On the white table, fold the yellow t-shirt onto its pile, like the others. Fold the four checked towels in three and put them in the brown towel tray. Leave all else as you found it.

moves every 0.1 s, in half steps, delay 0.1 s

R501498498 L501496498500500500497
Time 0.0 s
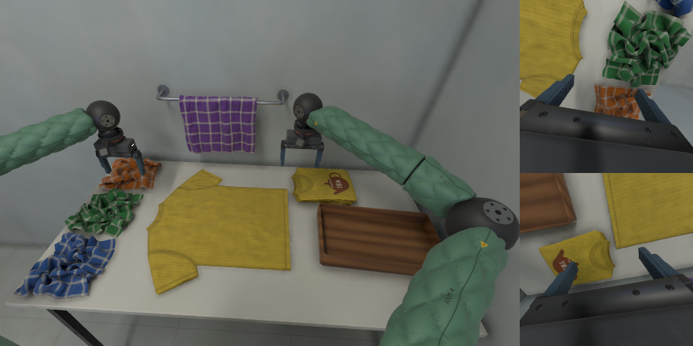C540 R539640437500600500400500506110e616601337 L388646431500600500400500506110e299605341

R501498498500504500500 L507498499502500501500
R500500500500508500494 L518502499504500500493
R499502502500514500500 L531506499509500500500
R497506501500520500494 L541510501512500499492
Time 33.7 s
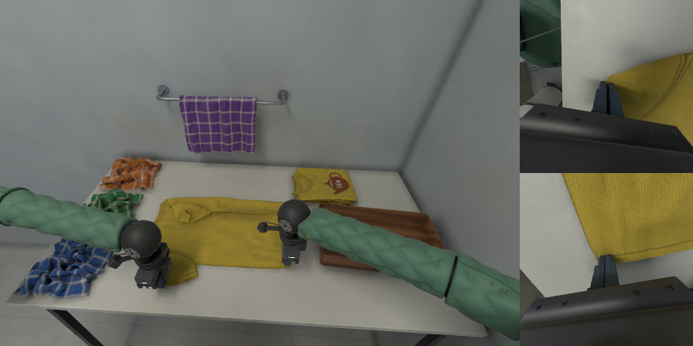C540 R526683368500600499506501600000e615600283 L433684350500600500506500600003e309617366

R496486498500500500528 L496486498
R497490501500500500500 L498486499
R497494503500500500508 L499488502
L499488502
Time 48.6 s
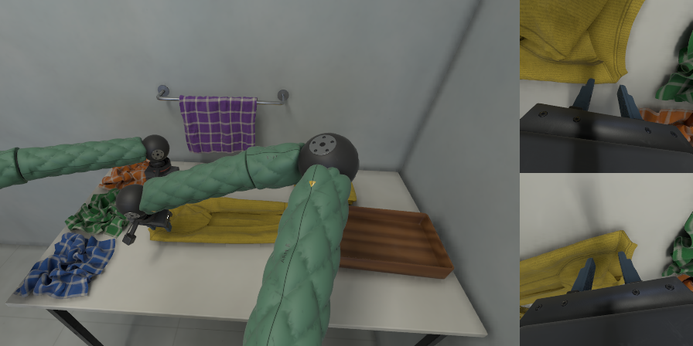C540 R422675394502594534400499510043e537575355 L418676433501600500401501510042e312604366

R488504497
R495500496 L501498498
L501496498502500501500
hold
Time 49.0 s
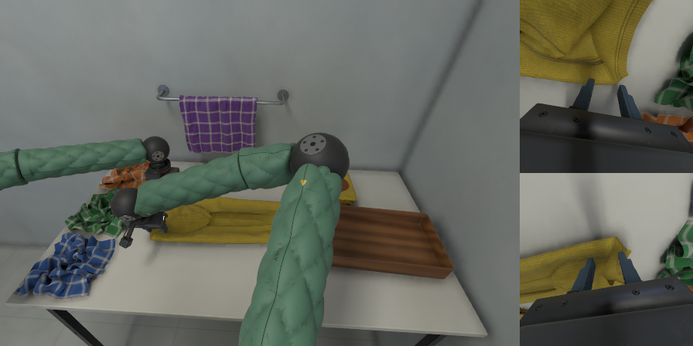C540 R419677394502594535400500506043e533576357 L418677433501600500400501506042e312604366

hold
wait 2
R504496500 L503496497
L505496498
hold
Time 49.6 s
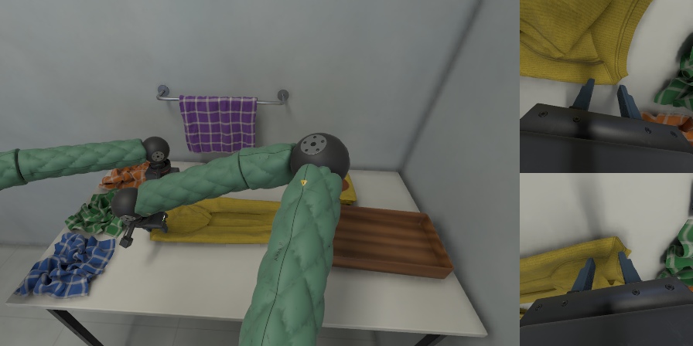C540 R419677394502594535400500506043e533576357 L418677433500600501400500506042e312604366

R503498497
L501496498
hold
R501498498 L502498496
R502504496 L504504495
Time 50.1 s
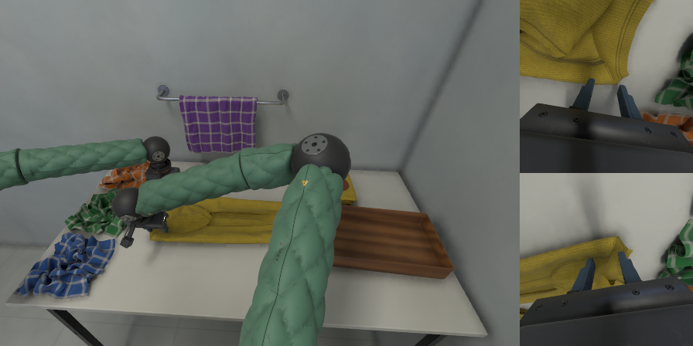C540 R420677394502594535400500506043e533576357 L419677433500600501400500506042e312604366

R503508493 L507510494
R504512491 L509514491
R503512493 L509512491
R503510493 L506510492497500501500
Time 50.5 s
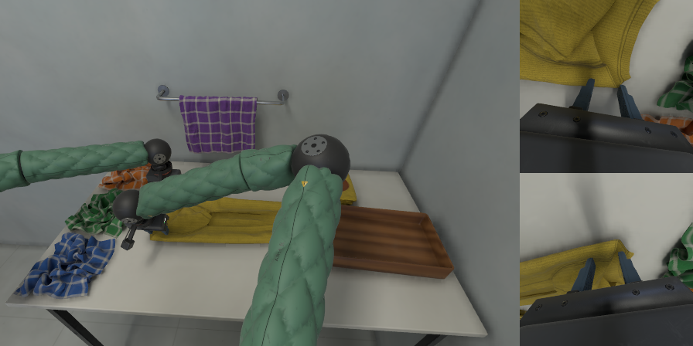C540 R420679393502594535400500506043e533577358 L420679432500600501400500506042e312605366

R502506495497500501497 L505506494
R502502496497500501496 L503502497500500500500
R502498496500500500509
hold
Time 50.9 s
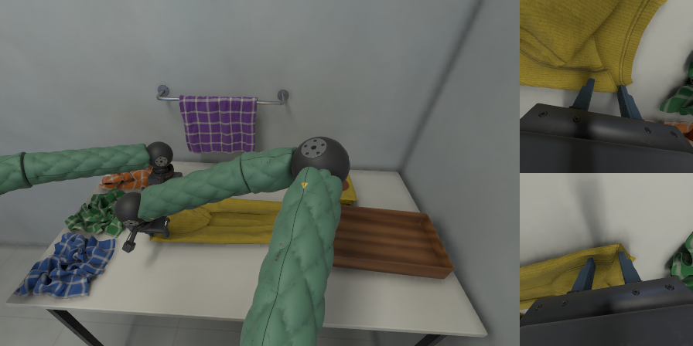C540 R420681392502594533400500506040e534579358 L420681431500600499400500506042e313607367

R501496498
hold
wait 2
R501498498 L502498496
R501500498 L502500496
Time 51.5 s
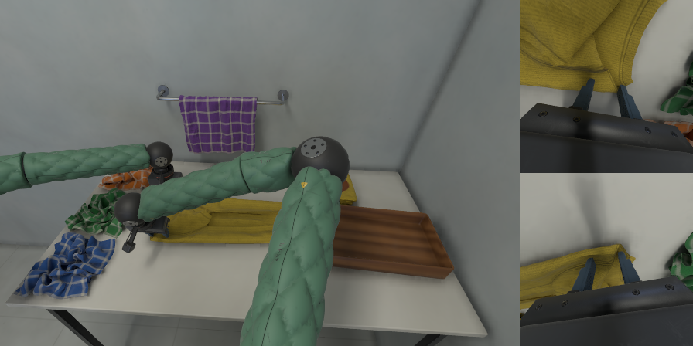C540 R420681392502594534400500506042e533579358 L420681431500600500400500506042e313607367

R501504498 L501504498
R502504496 L501504498
R503504497 L501504498
R503502499 L501504498
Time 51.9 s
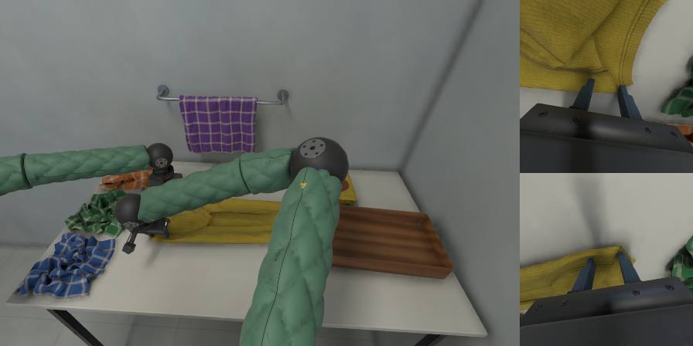C540 R420682392502594534400500506042e533579358 L420683431500600500400500506042e313607367

R501504498 L501504498
R501504498 L501504498
L501506498
hold
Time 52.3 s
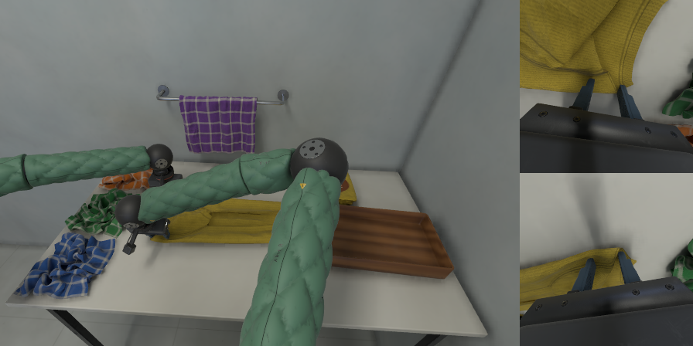C540 R420683392502594534400500506042e533580358 L420683431501600500400501506042e313608367

hold
R503502499499500502495 L503504499499500502494
R505504498 L505504498
R505504498500500500492 L505504498501500503491
R505502498 L505504498
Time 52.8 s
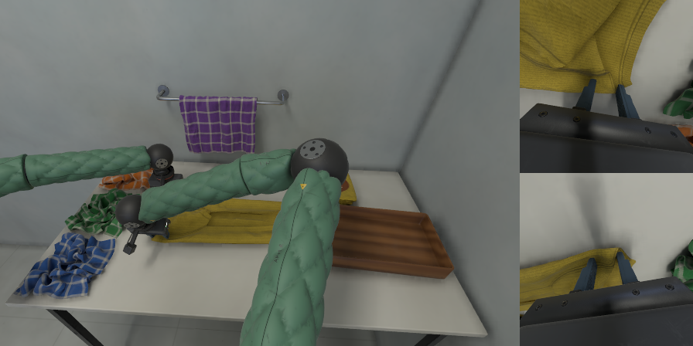C540 R420683392502594534400500506036e534580358 L421683431501600500400501506036e313608367

R505502498499500502495 L505504498499500502495
R507502499 L506504496
R507504499499500502495 L506504496500500500494
R508502497 L508504497
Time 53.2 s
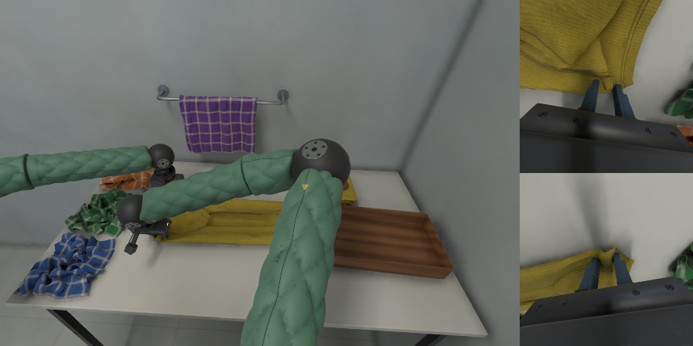C540 R421683392502594534400500506026e534580358 L421683431500600500400500506026e314608367

R508502497500500500494 L508504497500500500494
R507504499 L508504497
R507504499500500500495 L506504496499500502494
R508502497 L508504497
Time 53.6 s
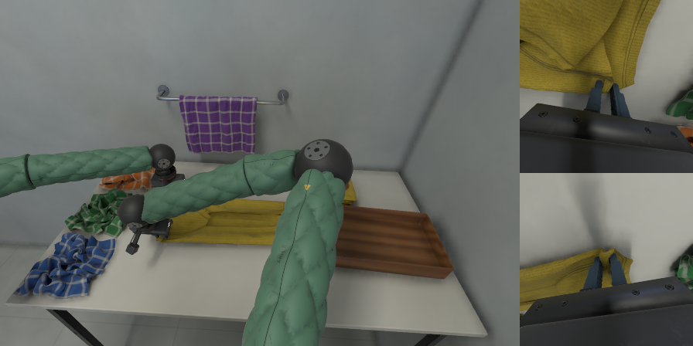C540 R422683392502594534400500506015e535580358 L423683431501600500400501505016e314608368

R508504497500500500494 L508504497500500500494
R509504500500500500494 L508504497500502500494
R507502499
hold
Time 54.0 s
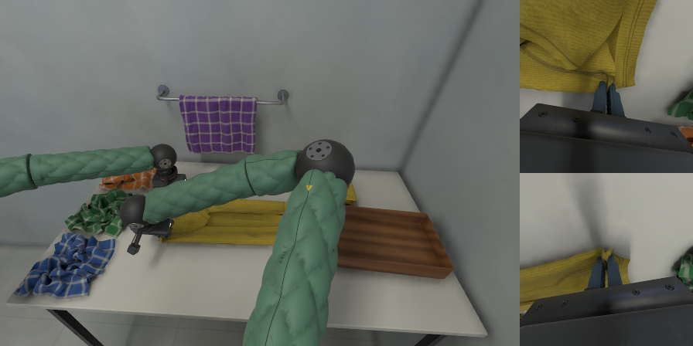C540 R423683392502594534400500506006e536580357 L424683431500600500400501506004e315608368

hold
hold
R505504498
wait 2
R503504499
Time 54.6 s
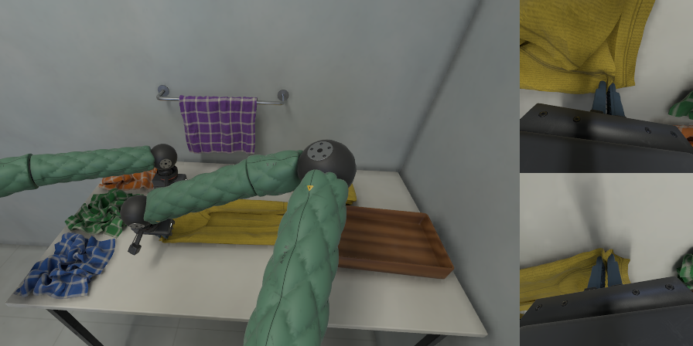C540 R424683392502594534400500506006e537580357 L424683431500600500400500506004e316608368

hold
R505498498 L505498498
R509490500499500502500 L510488498501500503500
R514478498 L516476498
R520464496501500503500 L521462496501500503500
R526454496 L528452495501500503500
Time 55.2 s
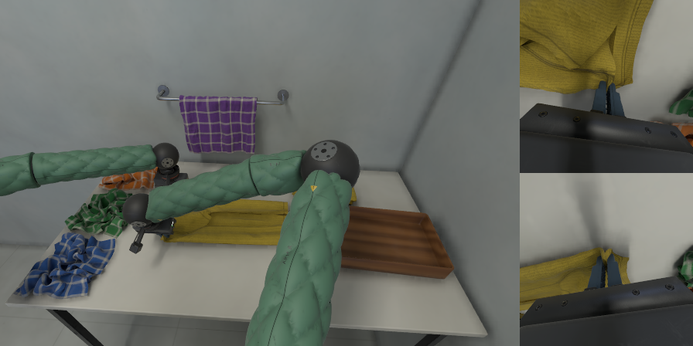C540 R425681392501594534400499506006e539579356 L426681431499600500400499506004e317607369

R537448497501498503500 L539446496501500503500
R543446497500498504500 L547446497500500504500
R547448497 L549446498e556476516
R549448498499500502500e553486465 L554448498501500503500
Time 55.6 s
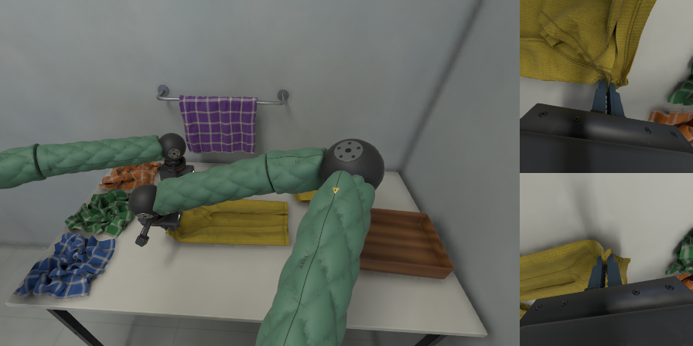C540 R432671392499594534400497505006e549575350 L433671431497600500400497506004e324602371

R550450496501500503500e554486463 L553452495501500503500
R554452498501500503500 L556452497501500503500
R556458497499500502500 L559458496501500503500
R559464496499500502500 L560466498501500503500
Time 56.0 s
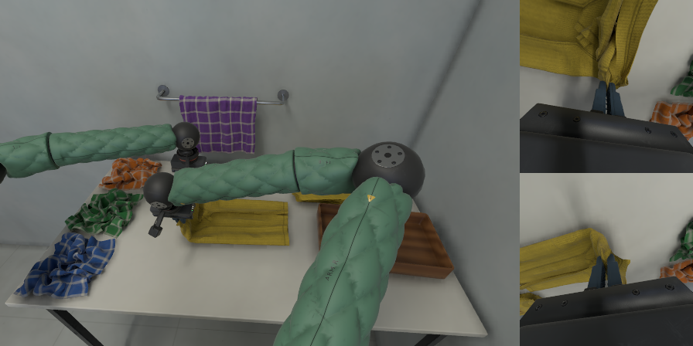C540 R443660391497594535400495505006e561571341 L445661430495600501400495506004e335596373

R560468498 L562468499
R561472496499500502500e555510459 L563468495501500503500e573492513
R562474495501500503500e556510457 L563472495e577492510
R563474495501500503500e557514455 L565474496501500503500e578496511
